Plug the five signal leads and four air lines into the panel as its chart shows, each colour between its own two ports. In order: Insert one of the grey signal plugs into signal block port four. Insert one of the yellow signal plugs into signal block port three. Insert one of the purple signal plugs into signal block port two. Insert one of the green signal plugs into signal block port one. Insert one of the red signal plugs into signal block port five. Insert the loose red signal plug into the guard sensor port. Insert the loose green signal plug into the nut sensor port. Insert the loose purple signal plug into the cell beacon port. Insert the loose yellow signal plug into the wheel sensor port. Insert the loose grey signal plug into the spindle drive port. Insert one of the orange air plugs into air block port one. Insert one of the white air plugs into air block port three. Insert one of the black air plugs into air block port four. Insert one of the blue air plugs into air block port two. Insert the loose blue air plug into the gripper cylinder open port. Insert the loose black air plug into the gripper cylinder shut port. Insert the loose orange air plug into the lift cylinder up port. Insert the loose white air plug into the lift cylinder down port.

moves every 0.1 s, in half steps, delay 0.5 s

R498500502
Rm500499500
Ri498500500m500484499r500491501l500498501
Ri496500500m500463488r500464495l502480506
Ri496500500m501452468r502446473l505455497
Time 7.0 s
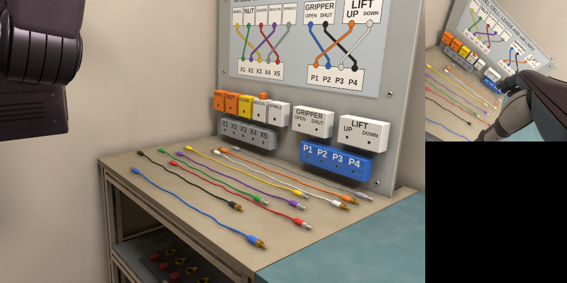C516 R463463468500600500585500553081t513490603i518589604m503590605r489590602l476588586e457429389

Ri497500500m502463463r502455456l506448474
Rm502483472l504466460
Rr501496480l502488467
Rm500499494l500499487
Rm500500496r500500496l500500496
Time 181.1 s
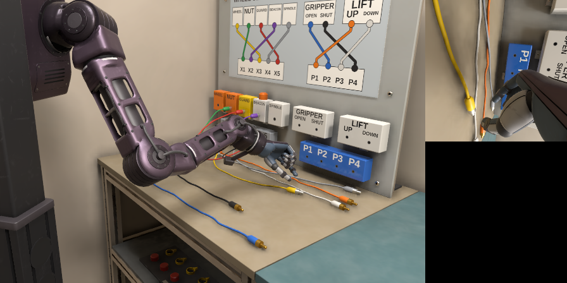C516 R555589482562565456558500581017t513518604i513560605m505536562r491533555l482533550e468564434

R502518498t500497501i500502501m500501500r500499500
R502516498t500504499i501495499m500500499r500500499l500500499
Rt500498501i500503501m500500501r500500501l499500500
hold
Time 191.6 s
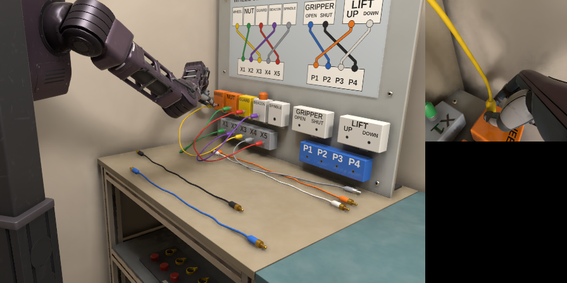C516 R503564602567563538439518578003t513528604i513550605m505537553r491536547l482535543e479541504

hold
hold
hold
R498498498
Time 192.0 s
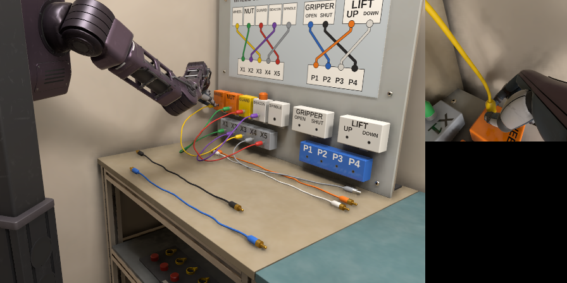C516 R503564603567564538439518577003t513528604i514549605m505537553r491536547l482535543e478540505

R493498495
R490500492
R488500490
R490498492
hold
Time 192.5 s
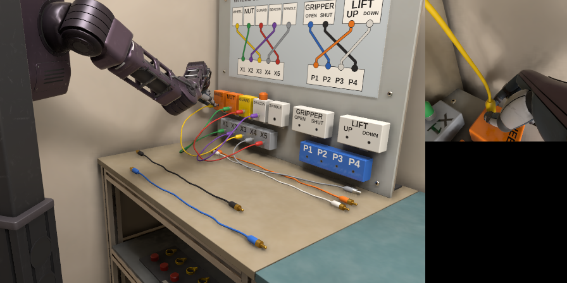C516 R503564603567564538439518577003t513528604i514549605m505537553r491536547l482535543e479540505

hold
hold
R498500502500512500500
R499500504500522500500
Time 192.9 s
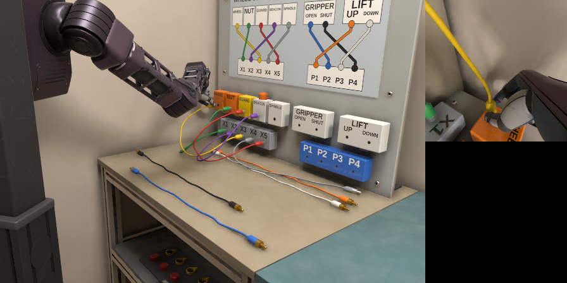C516 R502564601567564538439518577003t512528604i513549605m505537553r491536547l482535543e479542503

R501500504500518500500
R505498503500508500500
R507498505t503515495
R507498505
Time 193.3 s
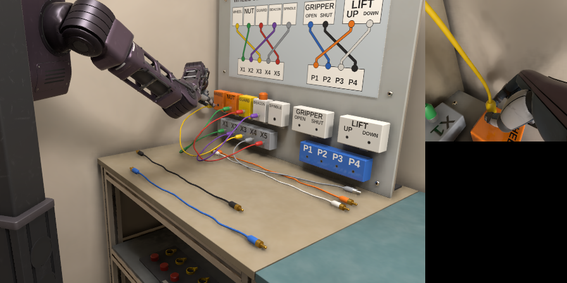C516 R502564601568564536441518579003t512528604i513549605m505537553r491536547l482535543e478542504

hold
hold
hold
R504498501t502518494i503483493
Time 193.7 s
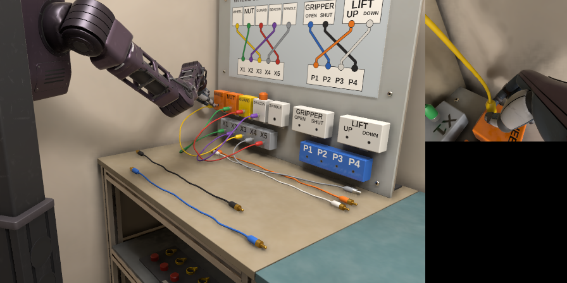C516 R503565602571564531448518583003t512528604i513549605m505537553r491536547l482535543e476541506

R507498503t503526489i505475488
R509498503t503527488i505474487
R511498502i504473486
R511498502
